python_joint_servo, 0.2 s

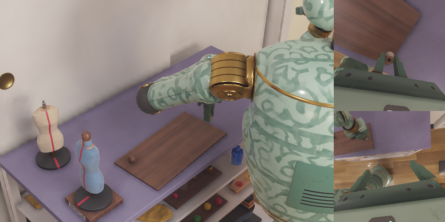R joints 111 22 -102 114 -110 70 -163, 412 18 323, 21 32 -92, 84 -54 0, 110. L joints 36 48 -49 102 89 -108 145, 413 287 70, 0 0 -100, 94 -35 1, 24. Torso joints 418. Base. Camera -1026 291 1173, 79 8 -60, 10 -99 0
right.servo_j([1.945, 0.384, -1.781, 1.981, -1.918, 1.228, -2.853])
right.gripper.move(0.110)
left.servo_j([0.623, 0.838, -0.863, 1.787, 1.553, -1.887, 2.533])
left.gripper.move(0.024)
torso.move(0.418)
base.move(0.000, 0.000, 0.000)

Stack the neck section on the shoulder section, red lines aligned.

right.servo_j([1.945, 0.383, -1.781, 1.981, -1.918, 1.229, -2.852])
left.servo_j([0.632, 0.960, -0.828, 1.869, 1.666, -1.914, 2.410])
left.gripper.move(0.022)
